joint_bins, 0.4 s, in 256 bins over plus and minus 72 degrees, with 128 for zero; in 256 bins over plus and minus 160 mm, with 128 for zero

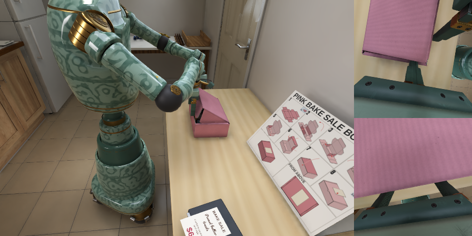R joints 57 26 -73 101 94 -115 110, 416 -91 98, 0 0 -100, -5 -100 -1, 100. L joints 58 25 -72 87 95 -84 -16, 465 39 90, -2 -38 -92, -100 8 -1, 0. Torso joints 375. Base. Camera 257 -899 603, 9 82 -57, 100 -10 1

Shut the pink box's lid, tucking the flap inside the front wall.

126 127 128 126 125 130 125 232 128 128 128 128 128 128 128 0 128 128 128 128
